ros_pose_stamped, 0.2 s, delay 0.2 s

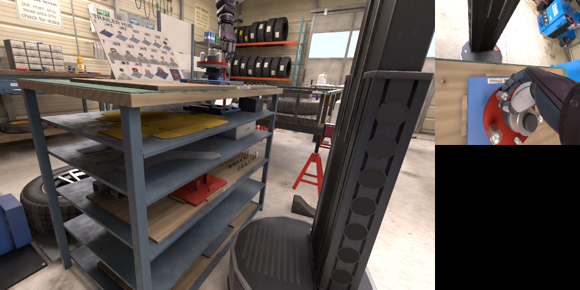R 385 -184 985, 21 -31 -93, -52 77 -38, 19, tips 10 23 104, 20 56 104, 5 54 104, -8 34 53, -18 33 48. Base. Camera 131 707 891, 28 -91 -30, -95 -31 5
pose: {position: {x: 0.3848, y: -0.1844, z: 0.9849}, orientation: {x: -0.288, y: 0.938, z: -0.183, w: 0.058}}
gripper: {position: 0.0194}
thumb: {thumb_x: 0.0103, thumb_y: 0.0227, thumb_z: 0.1041}
index: {index_x: 0.0199, index_y: 0.0556, index_z: 0.1045}
middle: {middle_x: 0.0052, middle_y: 0.0538, middle_z: 0.1039}
ring: {ring_x: -0.0084, ring_y: 0.0335, ring_z: 0.0534}
little: {little_x: -0.0184, little_y: 0.0329, little_z: 0.0481}
base: {forward: 0.0000, left: 0.0000, turn_left: 0.000}

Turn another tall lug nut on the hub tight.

pose: {position: {x: 0.3831, y: -0.1855, z: 0.9845}, orientation: {x: -0.647, y: 0.738, z: -0.143, w: 0.127}}
gripper: {position: 0.0214}
thumb: {thumb_x: 0.0129, thumb_y: 0.0210, thumb_z: 0.1051}
index: {index_x: 0.0201, index_y: 0.0554, index_z: 0.1055}
middle: {middle_x: 0.0055, middle_y: 0.0546, middle_z: 0.1059}
ring: {ring_x: -0.0084, ring_y: 0.0336, ring_z: 0.0555}
little: {little_x: -0.0172, little_y: 0.0330, little_z: 0.0502}
